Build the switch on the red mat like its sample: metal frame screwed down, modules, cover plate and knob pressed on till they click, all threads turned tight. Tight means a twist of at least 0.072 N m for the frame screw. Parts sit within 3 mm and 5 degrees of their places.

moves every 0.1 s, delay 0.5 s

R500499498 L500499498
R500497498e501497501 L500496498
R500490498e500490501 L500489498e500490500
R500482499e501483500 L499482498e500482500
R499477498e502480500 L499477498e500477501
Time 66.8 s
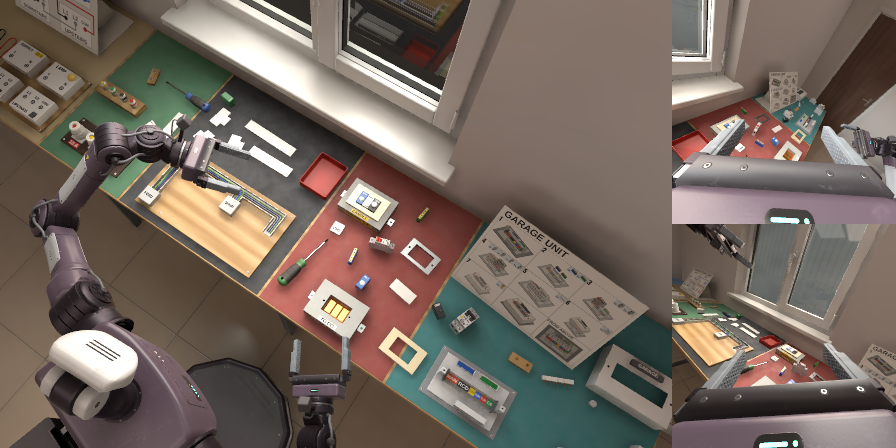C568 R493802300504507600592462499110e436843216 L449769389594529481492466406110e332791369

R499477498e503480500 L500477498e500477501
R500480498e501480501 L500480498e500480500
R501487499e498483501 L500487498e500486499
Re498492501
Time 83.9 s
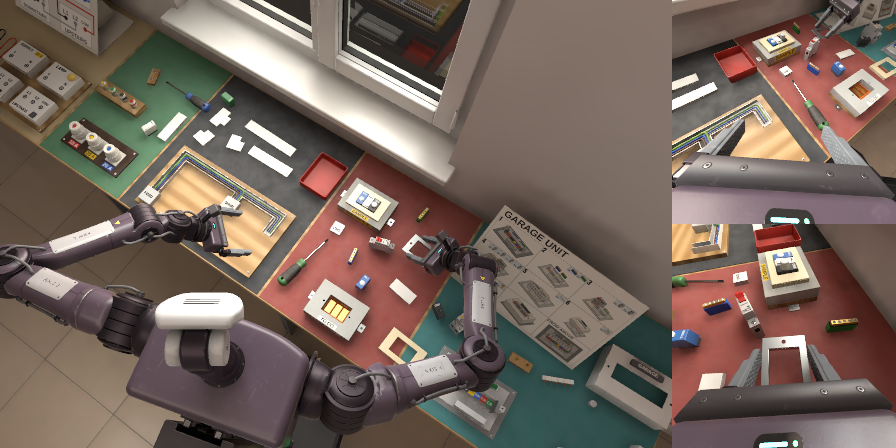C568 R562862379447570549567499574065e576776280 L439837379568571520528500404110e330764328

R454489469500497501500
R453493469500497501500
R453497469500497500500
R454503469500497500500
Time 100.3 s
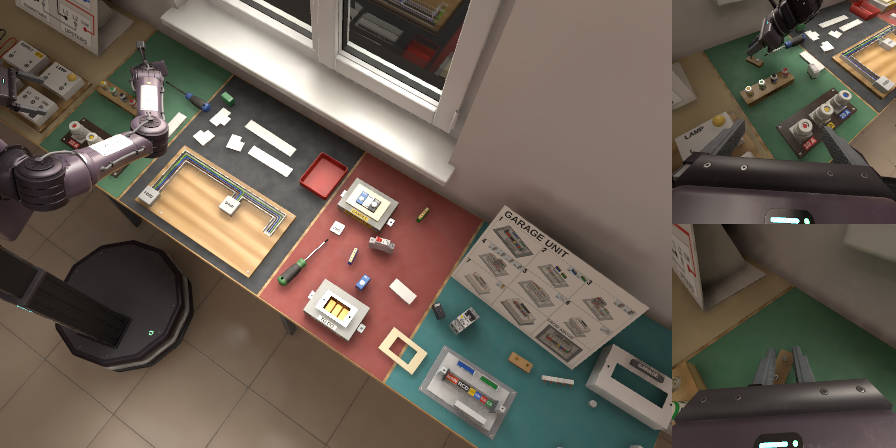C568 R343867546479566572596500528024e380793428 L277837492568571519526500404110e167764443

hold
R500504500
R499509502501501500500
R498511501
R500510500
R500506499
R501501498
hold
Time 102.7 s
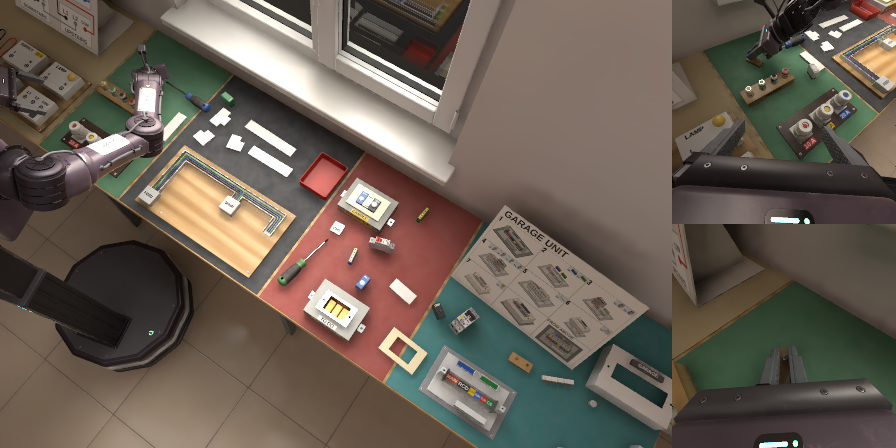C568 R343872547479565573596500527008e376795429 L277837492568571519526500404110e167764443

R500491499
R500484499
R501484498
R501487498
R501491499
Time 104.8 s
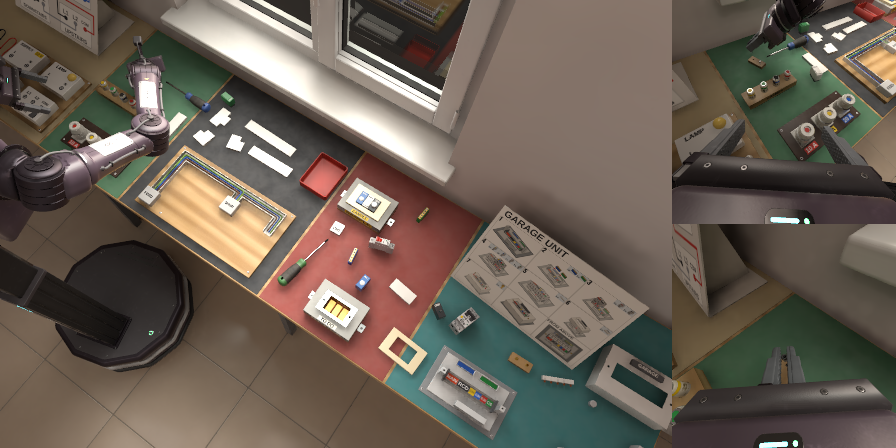C568 R343861547479566573596500527008e382790428 L280837495568570521529501404109e169770444

R509489447500493500500 L542510529501486499500
R509489447500493500500 L542510529501486499496
R508490446499494500500 L541511529501486499500
R508490446499494500500 L540511529501486499500
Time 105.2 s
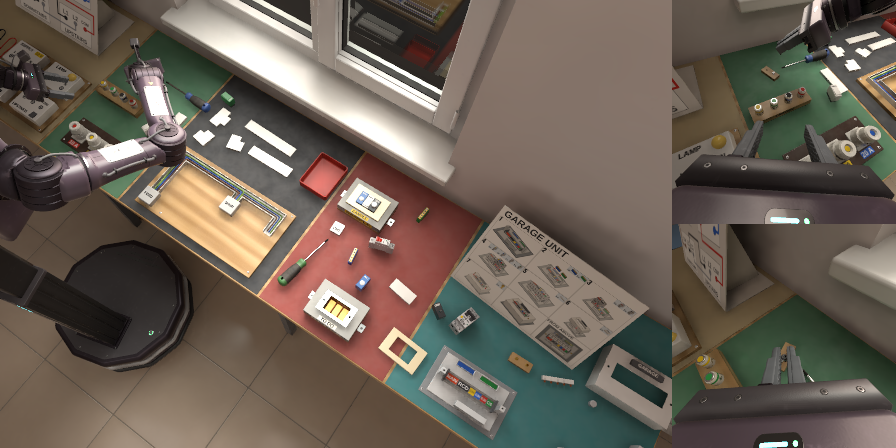C568 R346851532476565572594499533008e397786416 L295841505565569533545501410051e182793450

R509491447500493501500 L540511529501486499500
R509491447500493501500 L539512529501487499500
R508491447500494500500 L535516527502488499500
R508492449500494500500 L529520523502489499500
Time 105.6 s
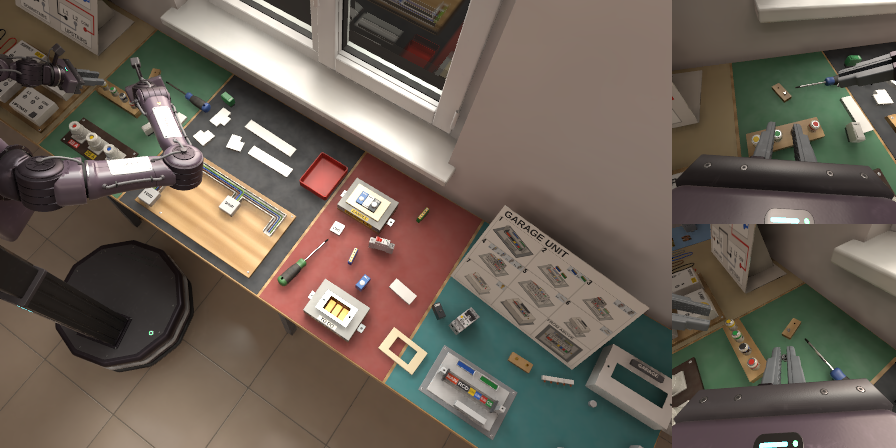C568 R350846509469565569591499541008e409781397 L315846518558568546562500421024e203807457

R506492455500495500500 L516524514501493499500
R504493463500496500500 L505526507501496499500
R502495474500496500500 L497524503
R501497483 L497516501500500499500
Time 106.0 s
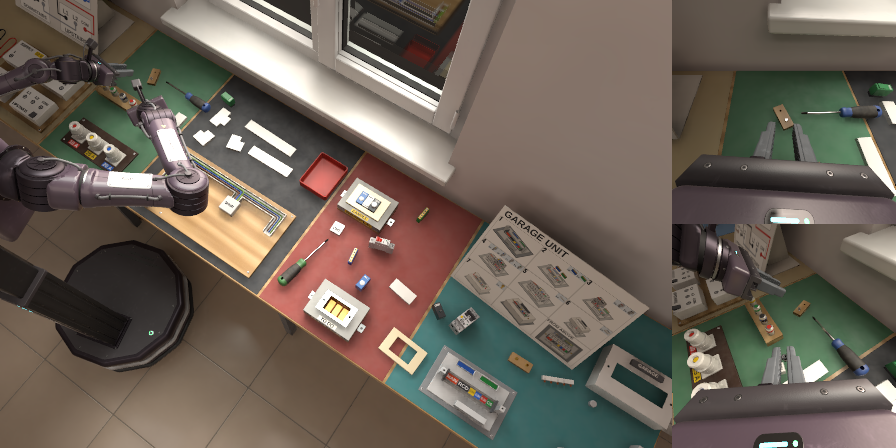C568 R354841486462565566587500550008e415773377 L334852531548567556576500435024e225811462

R501499492 L497509500
hold
hold
L499498500
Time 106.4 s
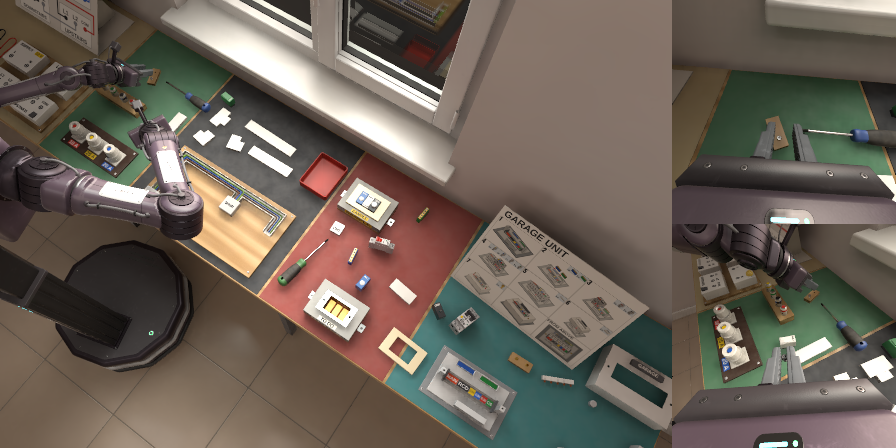C568 R358838466458565563583500556008e415762359 L343862538542566562583501444024e239811464

hold
R498499499
R497499499 L498499500
R496499500 L497499500
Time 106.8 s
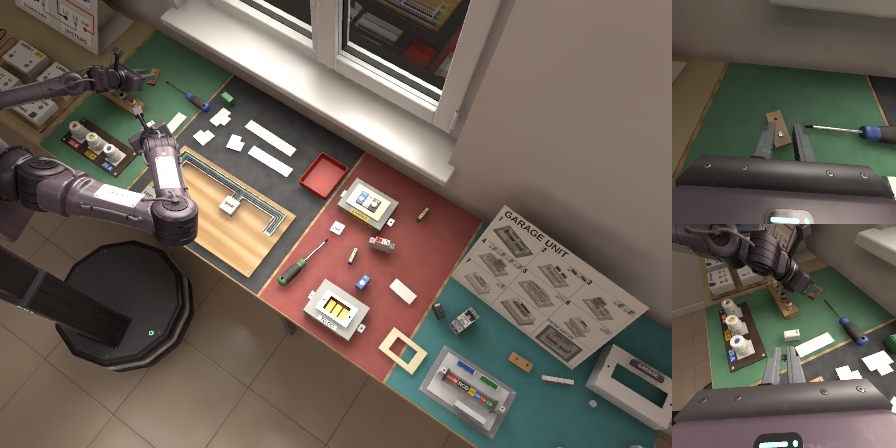C568 R358837462456565562582500557008e414759355 L343867538542566562583500444024e240811463

hold
hold
hold
hold
hold
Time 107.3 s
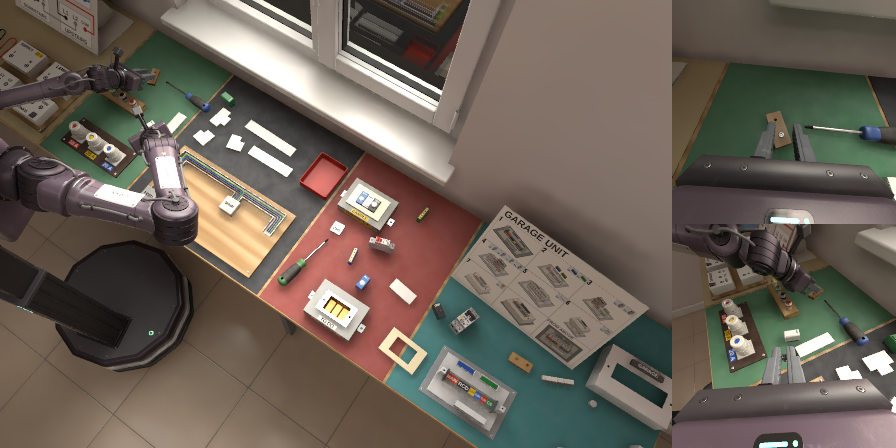C568 R358837462456565562582500557008e414759355 L343867538542566562583500444024e240811464

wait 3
L499504502
L500508503
L500510502
L500509500
L498506499
hold
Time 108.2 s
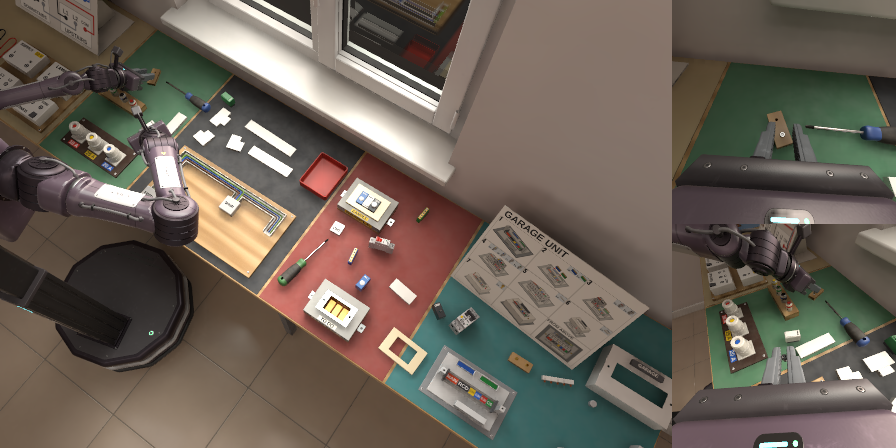C568 R358837462456565562582500557008e414760355 L342867538542566562583500444024e240811464

hold
L499499500500500500496
hold
hold
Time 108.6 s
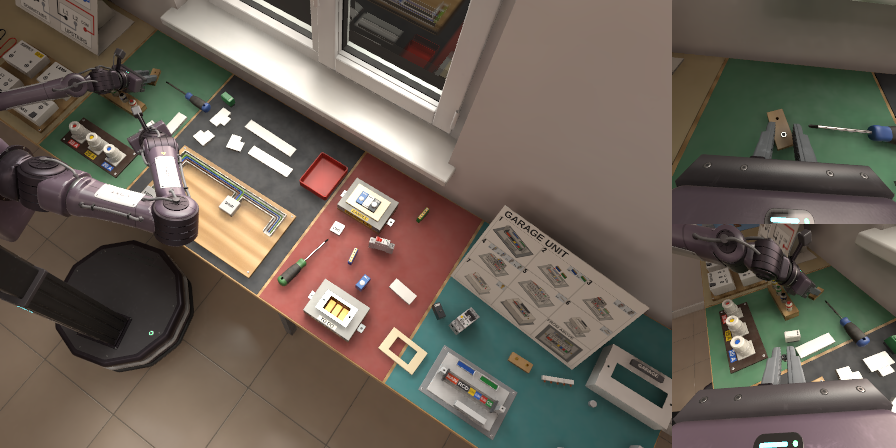C568 R358837462456565562582500557008e414760355 L343871539542566562583500444024e242811463

hold
L499499499500500500496
hold
L499499499500500500496
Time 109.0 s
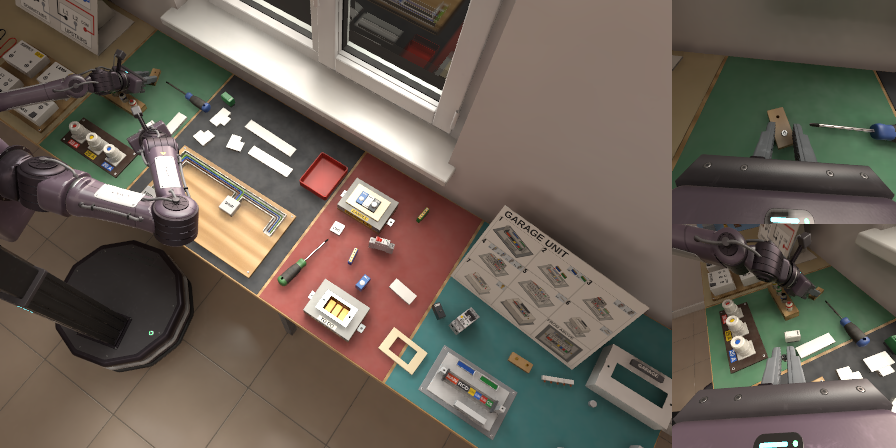C568 R358837462456565562582500557008e414760355 L343872539542566562583500444024e242811463

hold
L499499499500500500496
hold
L498498499501500500497
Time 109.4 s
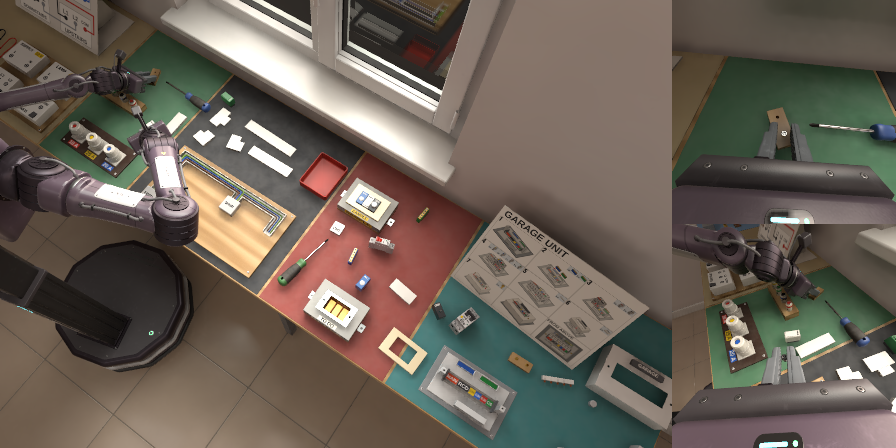C568 R358837462456565562582500557008e414760355 L343872539542566562583500444018e242811463

hold
L498498500
L499492500e502501499
L499485500
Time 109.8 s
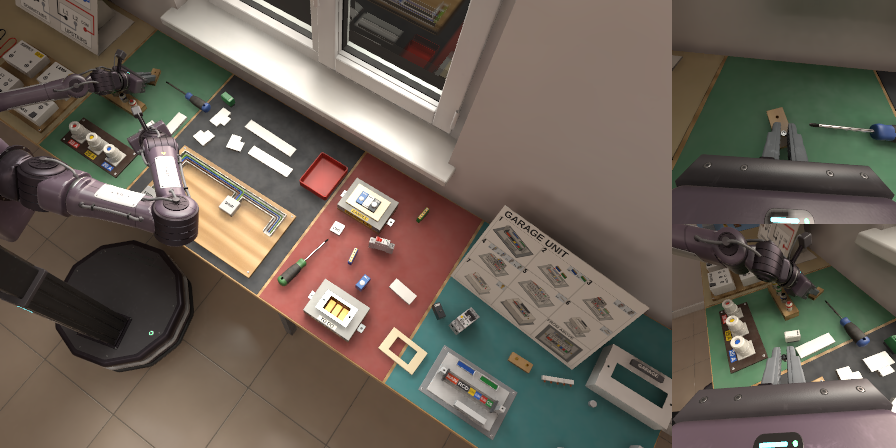C568 R358837462456565562582500557008e414760355 L343872539542566562583500444009e242811463

L499484499
L499486499
L499491499
L499495500
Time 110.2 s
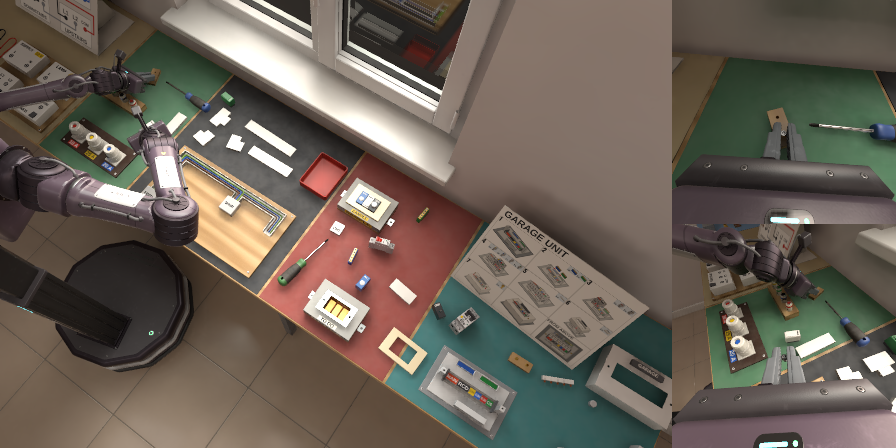C568 R358837462456565562582500557008e414760355 L343871539542565563583501444008e242811463

L499497500
hold
hold
hold
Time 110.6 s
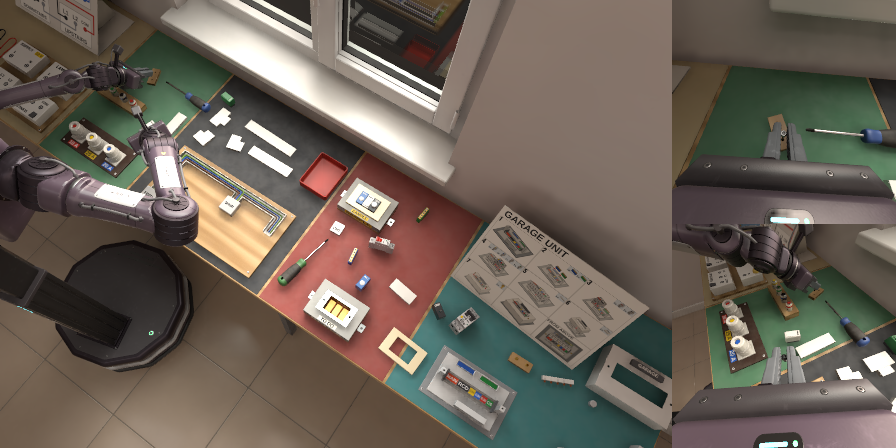C568 R358837462456565562582500557008e414760355 L343865539542565563583501444008e240811464

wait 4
L498491499
L498482498
L494472496
L489468491499502500500
L477475480499505500500
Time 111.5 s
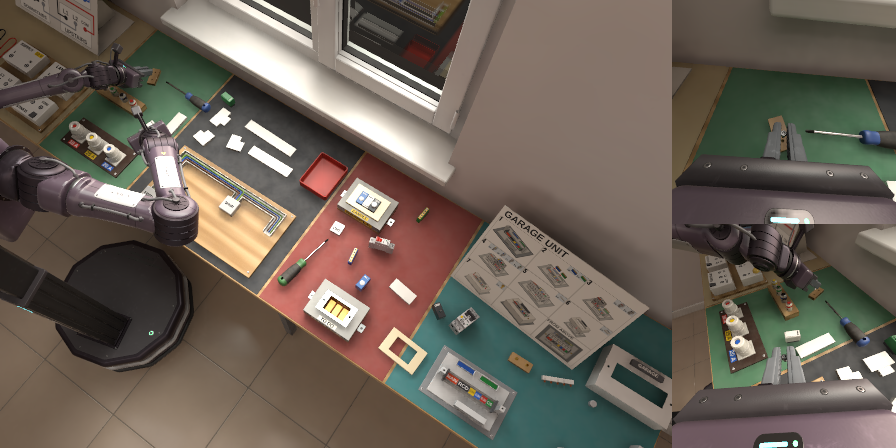C568 R358837462456565562582500557008e414760355 L343864539542565563583501444008e240811464

L466485470500506500500e457507487
L460492465500507499500e452506483
L459496464500508499500e450500482
L459498464500509500500e451494482
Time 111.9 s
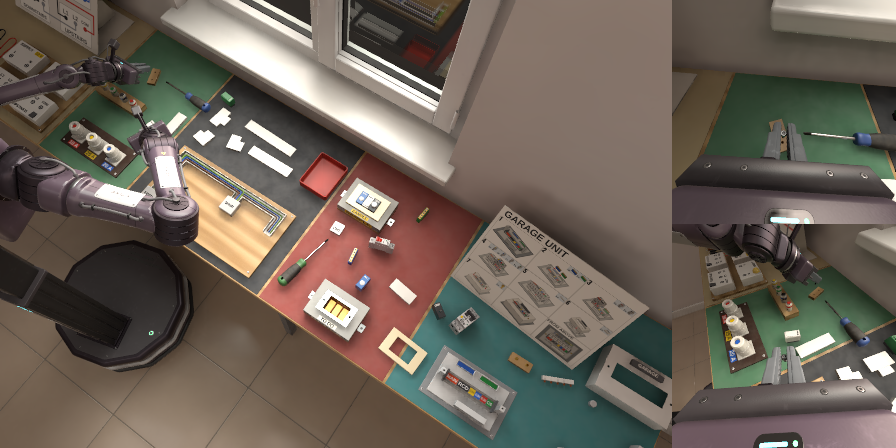C568 R358837462456565562582500557008e414760355 L342857539542565563583501444008e237810465

L459498464500509500500
L459498464500508500500
L459498464500508500500
L459496465500510500500
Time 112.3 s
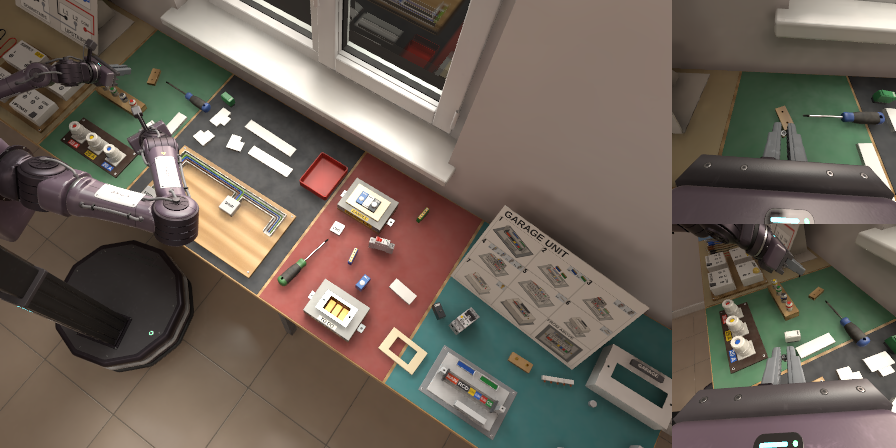C568 R358837462456565562582500558008e414760355 L329849527548566559578500437008e219812460

L458494466499512499500
L457489470499515499500
L458485475500518500500
L463483482500519500500
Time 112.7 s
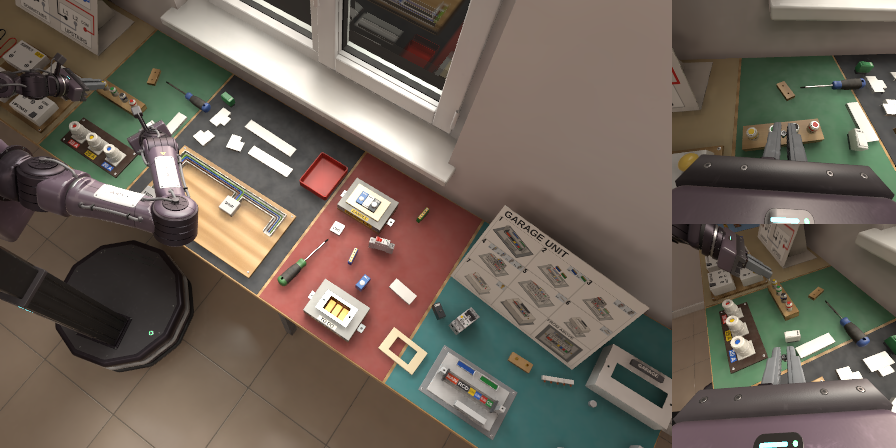C568 R358837462456565562582500557008e414760355 L311848512555565552569500428008e197807452

L469483488499519500500
L478487493499515500500
L485490496500510499500
L492495498500505499500
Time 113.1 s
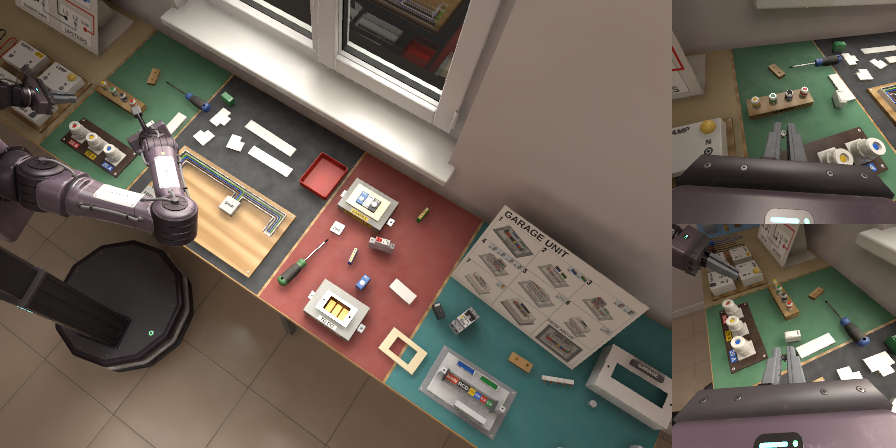C568 R358837462456565562582500557008e414760356 L292845497563565541555500416008e176787445

hold
hold
hold
hold
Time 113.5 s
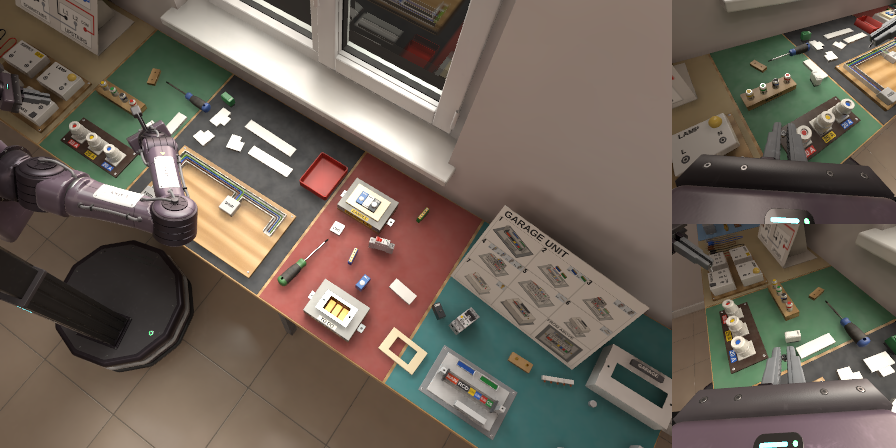C568 R357837462456565562582500557008e414760356 L279838491572566523531499405008e167763443

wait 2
L501500499
hold
L500499499
hold
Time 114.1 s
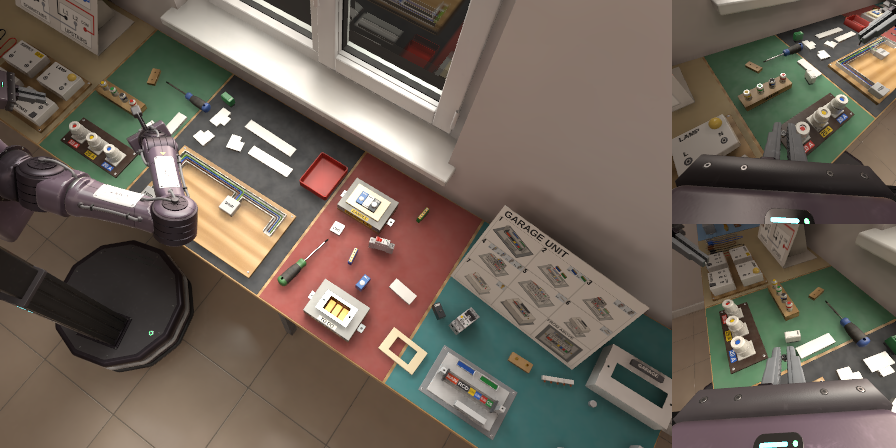C568 R358837462456565562582500557008e414760356 L277837491573565520527499404008e167760442

hold
B500497498
B500490494
B500482489
B500474485
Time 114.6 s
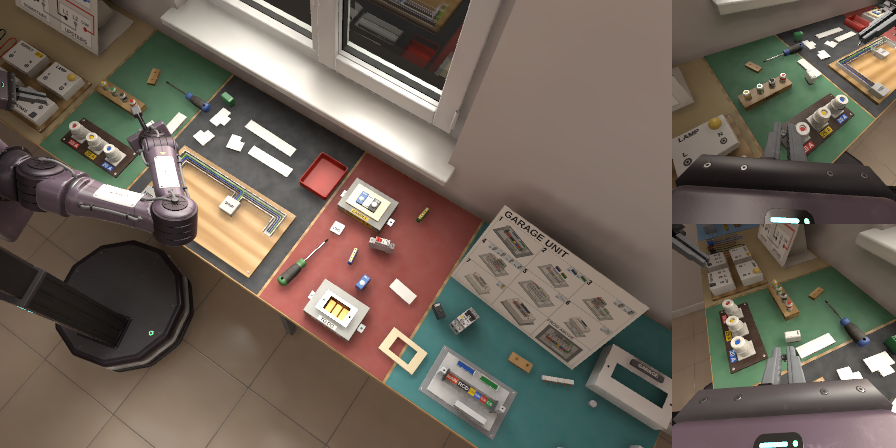C568 R358837462456565562582500557008e414760356 L278837491573565520527499404008e167761442

B499467480
B499460477
B499455473
B499451471
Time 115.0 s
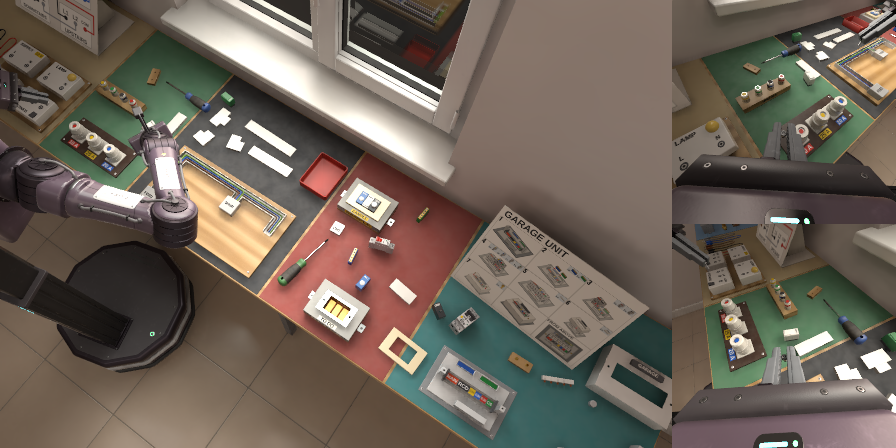C568 R360837461458565563583500556008e416760354 L280838491574565519526499403008e169761443

B498446468
B498442465
B498439463
B498437462
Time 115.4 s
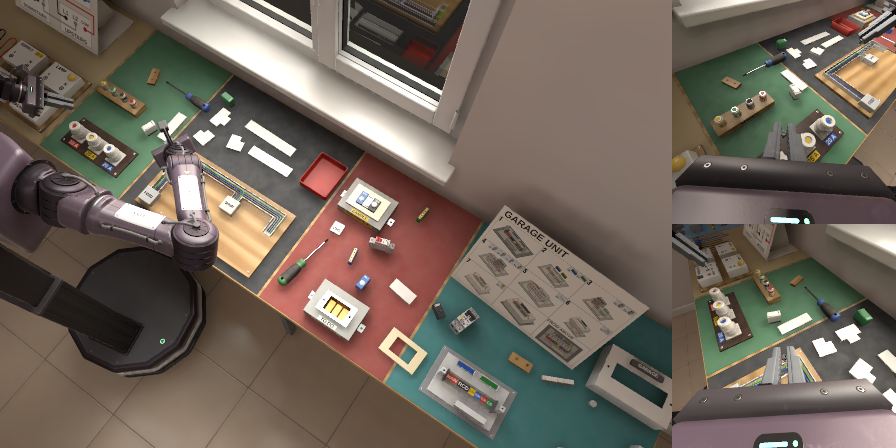C568 R384837448462565566587500550008e431760336 L307837483575565513518499402008e192761444

L500499498 B497435462
B497435461
B497436462
B498437463
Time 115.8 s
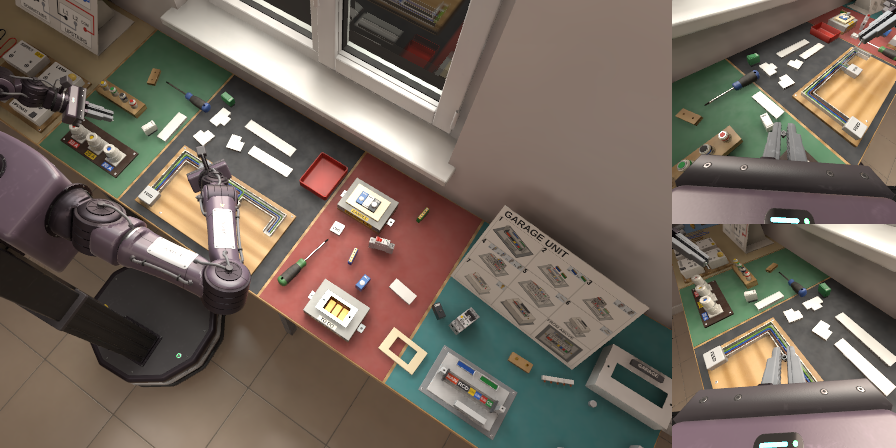C568 R414837427469565569591500541008e449760311 L341837471576565505508499400008e224760444

B498439464
B498442465
B498446467
B499451470
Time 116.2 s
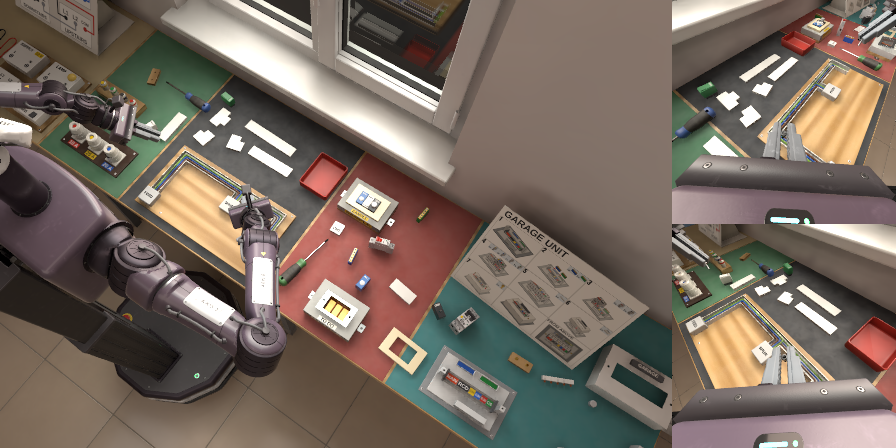C568 R442837403477565572595500531008e463760288 L374837454576565497497499400008e250760441

B499456473
B499461477
B499467481
B500474485
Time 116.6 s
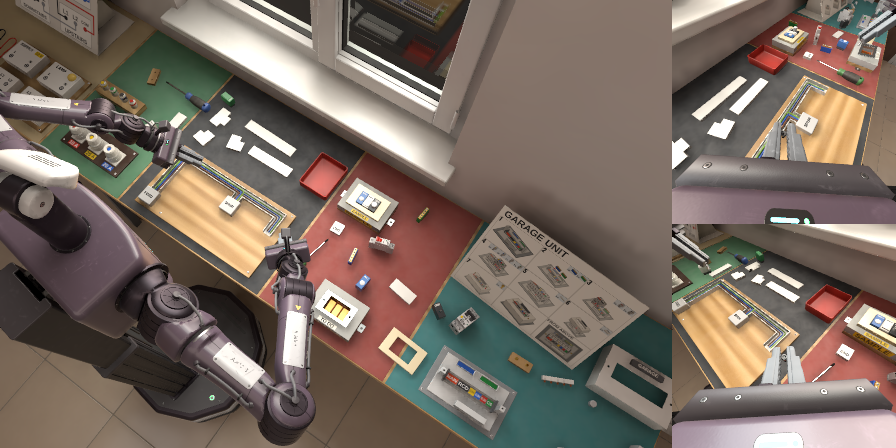C568 R469838374485565574598500520008e477760257 L407837432575565489486499401008e282760433

B500482489
B500489493
hold
hold
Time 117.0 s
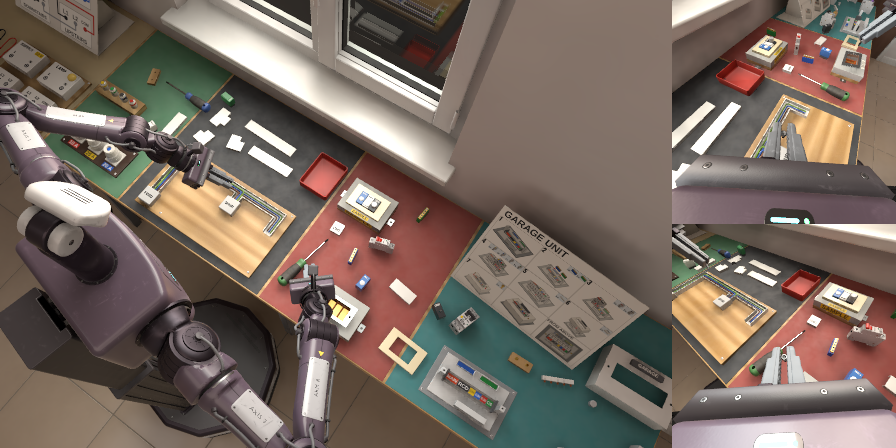C568 R486837352491565575599500512008e485760234 L429837415574565483478499402008e306760426

hold
hold
hold
R500501498500501500500
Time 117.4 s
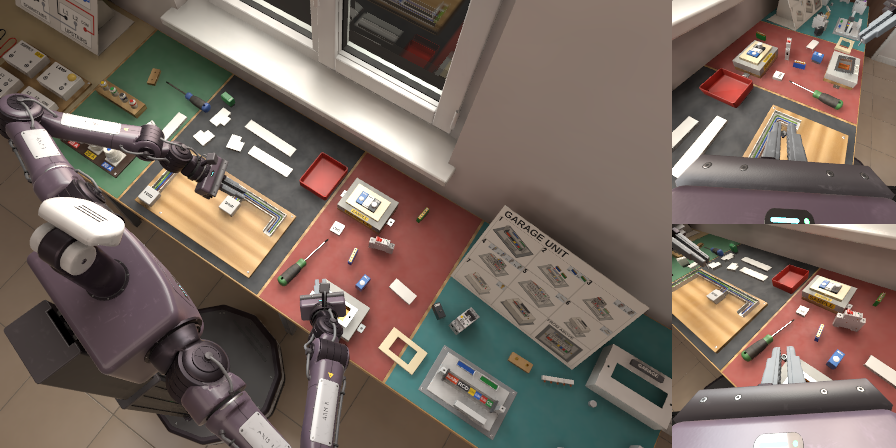C568 R492837344493565576600500509008e488760224 L436837408573565481475499403008e316760422

R501507496500505500500
R502516494500510500500
R504527492500517500500
R505535491500521500500
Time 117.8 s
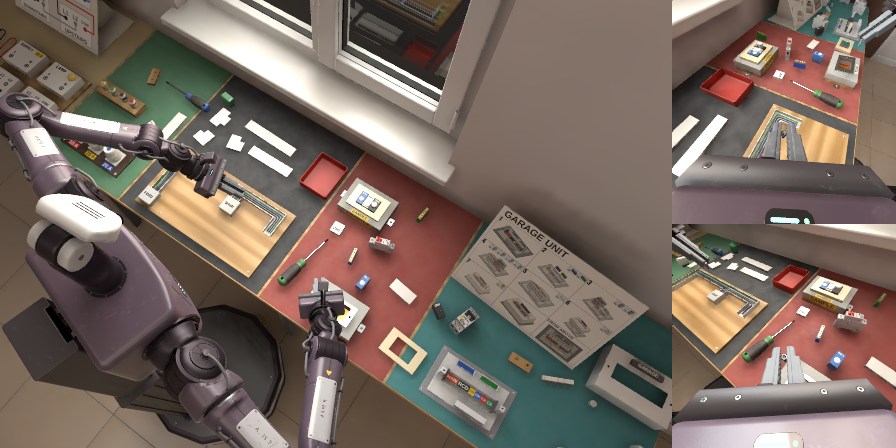C568 R491837345493565576600500509008e487760224 L436837409573565481476499403008e316760422

R504537492500517500500
R503534494500511500500
R501526497
R500517499
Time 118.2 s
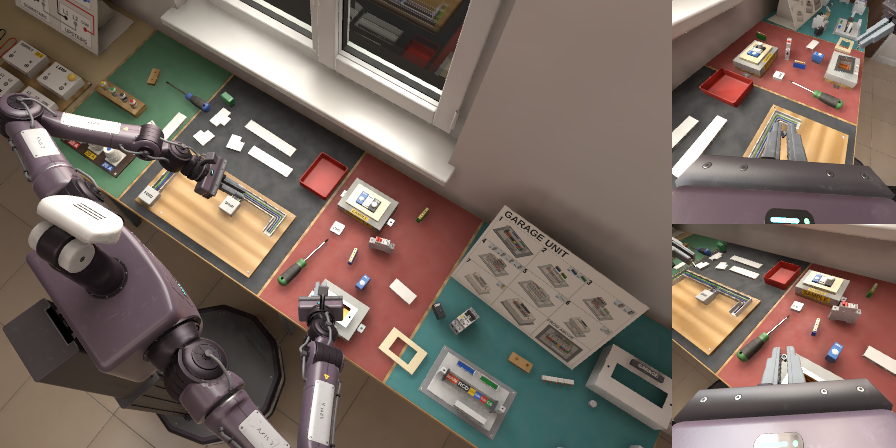C568 R492843343502565576600500498008e487760223 L436837409573565481475499403008e316760422

R499508499
hold
hold
hold
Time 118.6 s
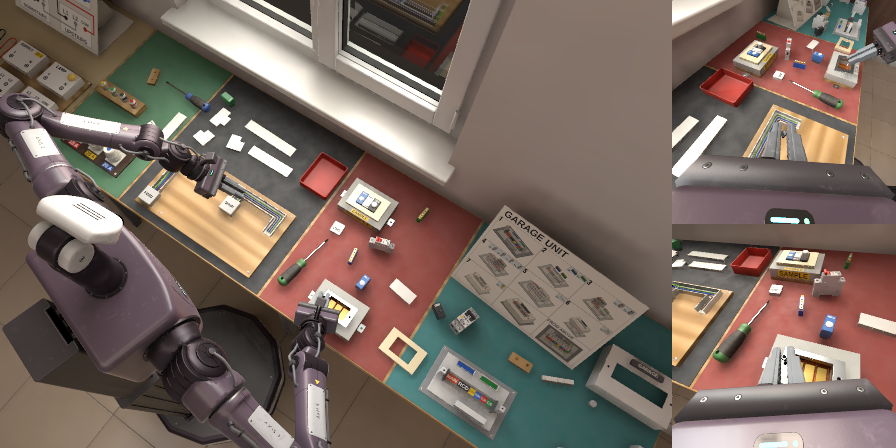C568 R494859340518565574597500476008e490769227 L436837409573565481476499403008e316760422

hold
hold
R501500499
hold
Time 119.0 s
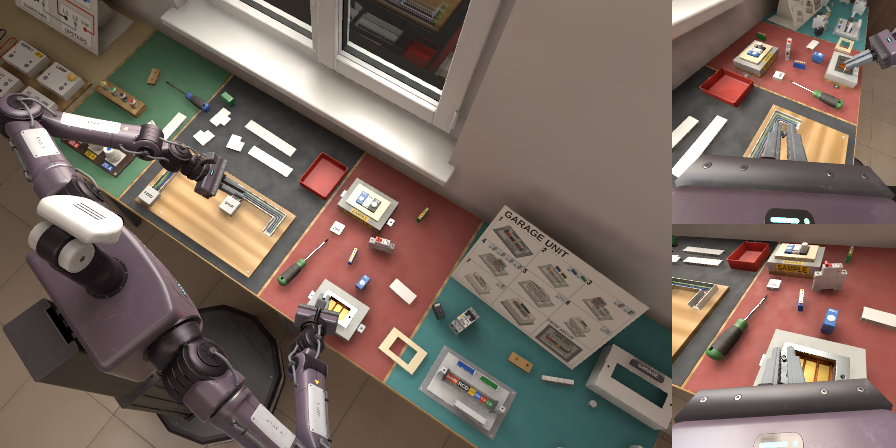C568 R494861340518565574597500476008e490770228 L436837409573565481476499403008e316760422

hold
hold
hold
hold
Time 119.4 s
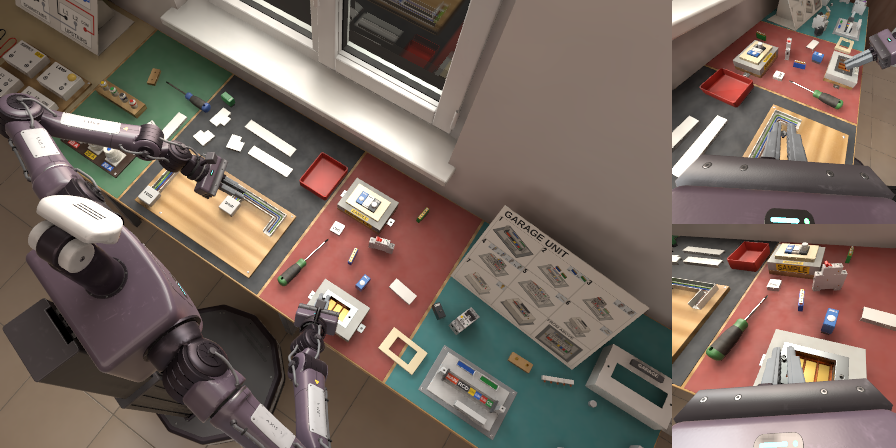C568 R494861340518565573597500476008e490770228 L436837409573565481476499403008e316760422

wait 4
R498501500
R497503501
R498505501
R499505500
R499504499
R500504499
R500505499
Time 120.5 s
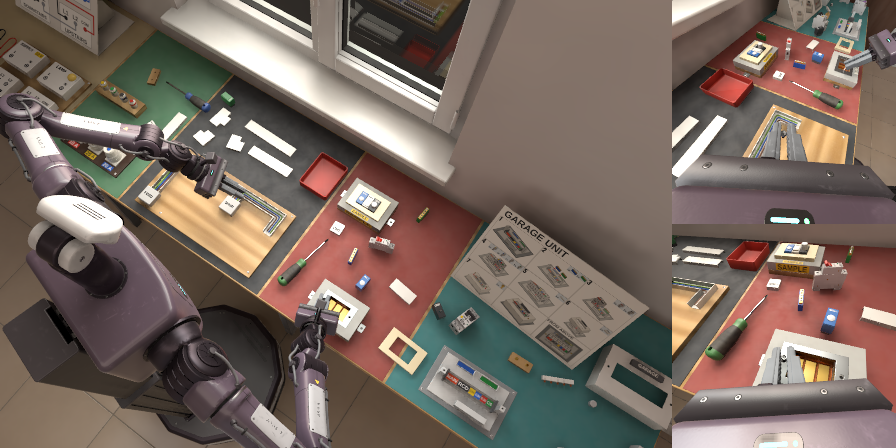C568 R494862340518565573597500476008e490770228 L436837409573565481476499403008e316760422

R499504499
hold
R499499499
hold
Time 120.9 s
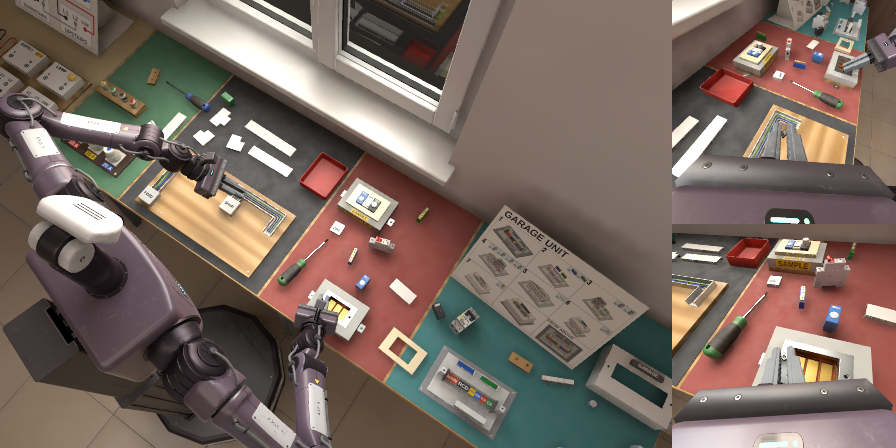C568 R494864340518565573597500476008e490772229 L436837409573565481476499403008e316760422

hold
hold
hold
hold
R500500500500500500516
